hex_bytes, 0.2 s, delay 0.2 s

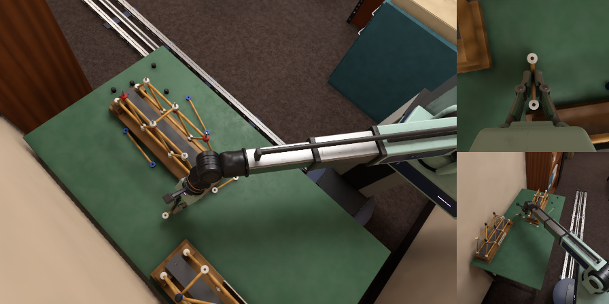R -51 963 194, -41 85 -33, -62 0 78, 7. Base. Camera 1012, 12 92 38, 99 -12 0

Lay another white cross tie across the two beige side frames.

83089E5DB81B7FD7D0FFF800800800
